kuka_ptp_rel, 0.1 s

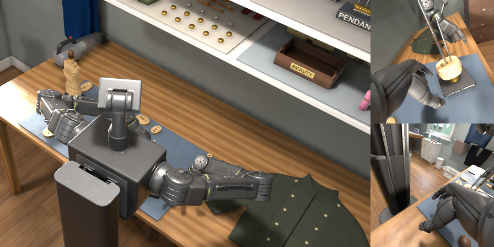R joints 74 47 -114 112 115 -53 -54, 273 -115 109, -41 -13 -90, -30 95 0, 43, tips 12 1 104, 13 77 105, 6 37 62, -8 34 55, -18 33 50. L joints 49 58 -72 119 82 -50 -10, 381 114 156, -21 -9 -97, -41 91 0, 42, tips 12 -2 105, 13 -76 105, 5 -37 62, -8 -33 55, -18 -33 49. Torso joints 801. Base. Camera -721 -552 1596, 66 29 -70, 50 -86 11

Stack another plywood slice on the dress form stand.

R: GRIP(43.0)
L: PTP_REL {A1 -1.81, A2 2.86, A3 -0.04, A4 2.89, A5 -6.72, A6 1.27, A7 3.51}
L: GRIP(42.0)
